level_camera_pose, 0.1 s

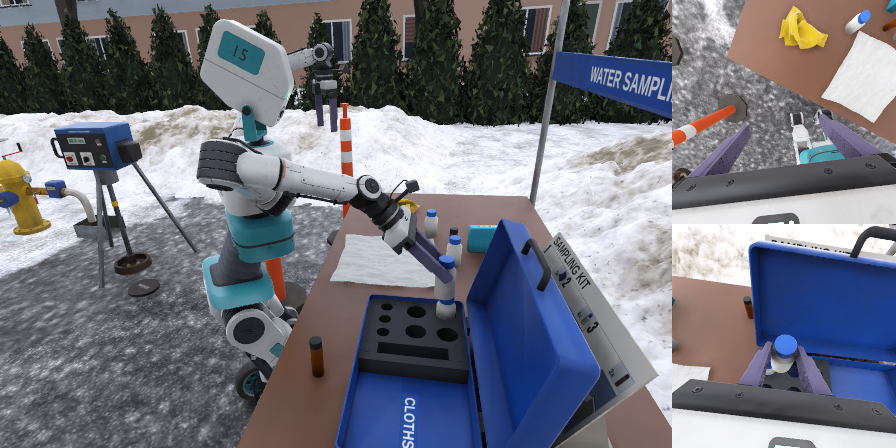R 224 478 768, 69 70 -16, -23 0 -97, 44. L -48 283 1528, 0 100 0, 39 0 -92, 128. Base. Camera 667, -2 42 91, 100 5 0
R556620442569570484477500403044 L488571632500600500539500408128 B500500500

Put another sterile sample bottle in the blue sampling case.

R556622436569570483476500403040
